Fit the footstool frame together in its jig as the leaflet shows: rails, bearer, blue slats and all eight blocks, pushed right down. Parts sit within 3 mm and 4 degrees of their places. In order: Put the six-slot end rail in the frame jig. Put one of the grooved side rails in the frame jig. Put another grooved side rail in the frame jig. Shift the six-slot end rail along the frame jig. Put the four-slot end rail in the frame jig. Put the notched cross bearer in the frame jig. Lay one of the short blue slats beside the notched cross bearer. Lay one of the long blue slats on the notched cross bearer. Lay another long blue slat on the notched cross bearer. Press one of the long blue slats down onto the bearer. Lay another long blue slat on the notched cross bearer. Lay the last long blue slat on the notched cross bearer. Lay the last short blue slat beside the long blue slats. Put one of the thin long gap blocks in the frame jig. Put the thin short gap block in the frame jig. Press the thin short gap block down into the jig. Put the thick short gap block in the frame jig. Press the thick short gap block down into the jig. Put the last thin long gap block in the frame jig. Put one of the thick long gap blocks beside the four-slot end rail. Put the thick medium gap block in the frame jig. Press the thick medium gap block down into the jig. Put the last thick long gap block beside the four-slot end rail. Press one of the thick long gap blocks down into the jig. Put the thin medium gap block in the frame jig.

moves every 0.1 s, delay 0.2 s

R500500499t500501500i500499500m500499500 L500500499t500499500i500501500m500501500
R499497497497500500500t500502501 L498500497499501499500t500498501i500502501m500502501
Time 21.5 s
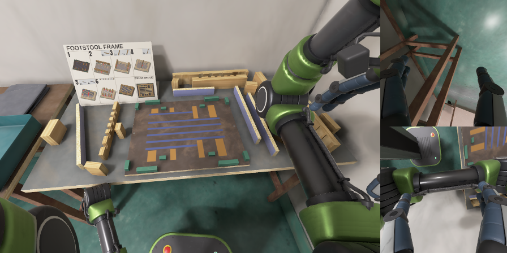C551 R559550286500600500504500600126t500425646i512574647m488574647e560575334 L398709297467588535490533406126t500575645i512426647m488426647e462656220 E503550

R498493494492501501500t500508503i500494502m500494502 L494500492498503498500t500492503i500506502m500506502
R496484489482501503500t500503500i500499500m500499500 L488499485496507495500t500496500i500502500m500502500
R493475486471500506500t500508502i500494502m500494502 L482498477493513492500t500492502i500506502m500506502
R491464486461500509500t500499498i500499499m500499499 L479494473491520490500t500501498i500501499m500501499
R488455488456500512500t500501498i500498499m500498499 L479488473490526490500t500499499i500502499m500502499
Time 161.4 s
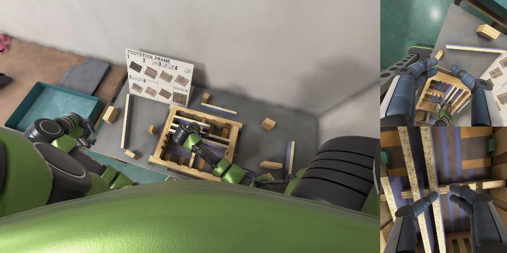C569 R511726316522597488470495405021t500481645i512519646m488519647e557655249 L396667302500600500495500600024t500521646i512480646m488480646e457654239 E500569

R517455502500505501500t500497500m500503500
R538458505501513502500t500501500
R557469506502519502500
R572483506502524502500
R578491504503526502500
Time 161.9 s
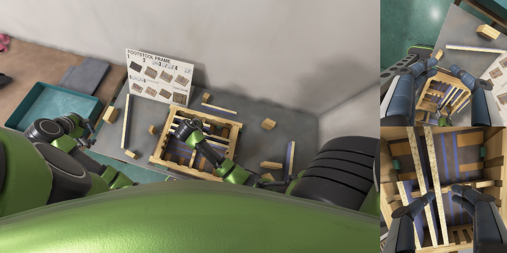C569 R515715316520597486465494406032t500474646i512523646m488523646e559655246 L396667302500600500495500600024t500521646i512480646m488480646e458654239 E500569

R580496500503527502500
R580499496504528502500
R580500492504528502500
R580501488505528501500
R579501484505527501500
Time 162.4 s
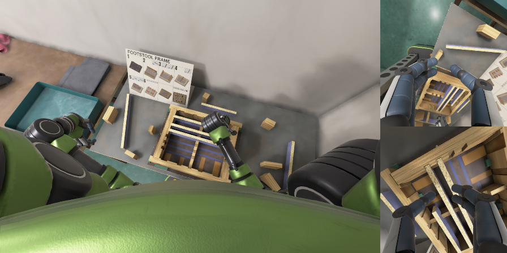C569 R544710318510598484436494424031t500475646i512523646m488523646e563654235 L396667302500600500495500600024t500521646i512480646m488480646e457654239 E500569

R579501480504527500500
R578501476504527500500
R577500473504526499500
R575501469504526499500
R574501466504525498500
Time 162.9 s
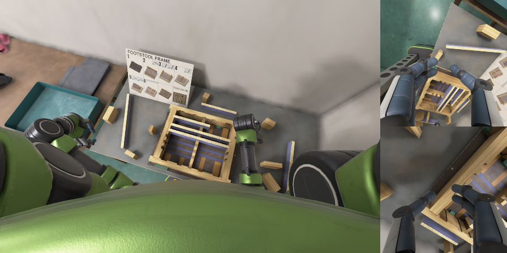C569 R572710314502599487414495449031t500475646i512523646m488523646e556652226 L396667302500600500495500600024t500521646i512480646m488480646e457654239 E500569

R573501464504525498500
R572501461504525498500
R571501459504525498500
R569502456504524498500
R568505454503524498500
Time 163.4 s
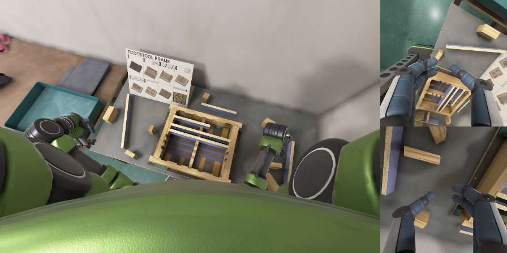C569 R605711301498600493401497485031t500475646i512523646m488523646e545652228 L396667302500600500495500600024t500521646i512480646m488480646e457654239 E500569

R566508452503523497500
R562515453502521497500
R555521456502519497500
R540525466501514498500
R526524478501509498500
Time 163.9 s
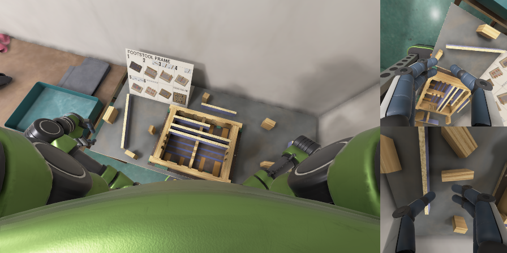C569 R631713284498600499402498518031t500475646i512523646m488523646e544653240 L396667302500600500495500600024t500521646i512480646m488480646e457654239 E500569

R513517489
R505510495500502499500
hold
hold
hold
